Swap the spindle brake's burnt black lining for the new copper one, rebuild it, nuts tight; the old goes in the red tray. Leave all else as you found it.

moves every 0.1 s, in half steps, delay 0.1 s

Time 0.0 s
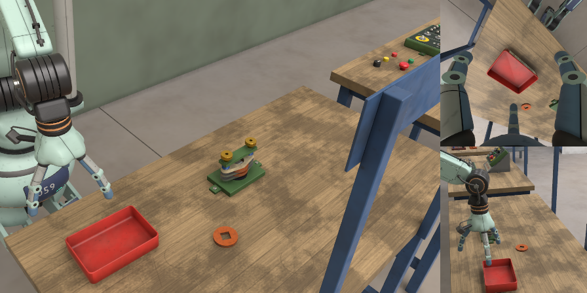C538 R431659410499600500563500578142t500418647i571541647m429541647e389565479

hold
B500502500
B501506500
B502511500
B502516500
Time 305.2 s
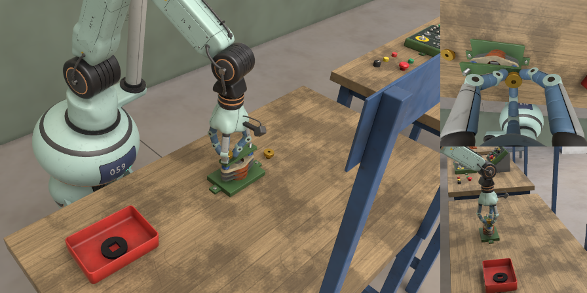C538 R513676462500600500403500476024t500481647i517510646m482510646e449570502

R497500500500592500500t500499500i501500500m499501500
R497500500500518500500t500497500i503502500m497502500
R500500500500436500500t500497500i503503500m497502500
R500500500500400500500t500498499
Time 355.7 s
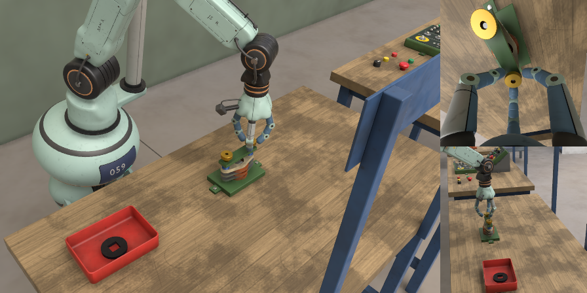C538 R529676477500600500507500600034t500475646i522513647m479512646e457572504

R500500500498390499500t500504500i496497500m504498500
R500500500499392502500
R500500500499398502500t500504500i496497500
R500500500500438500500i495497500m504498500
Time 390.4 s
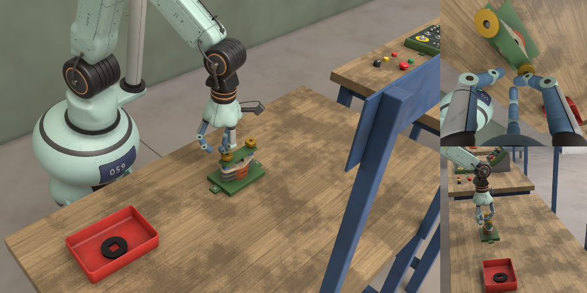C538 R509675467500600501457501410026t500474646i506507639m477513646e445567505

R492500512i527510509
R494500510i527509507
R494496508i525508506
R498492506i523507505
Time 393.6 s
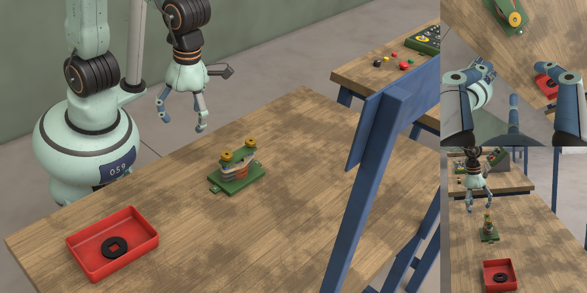C538 R488648460500600501457501410080t500452647i541524646m459524647e427562517

hold
hold
hold
hold
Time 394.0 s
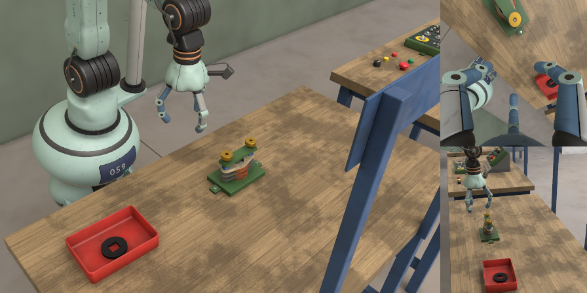C538 R488648460500600501457501410080t500452647i541524646m459524647e427562517

done
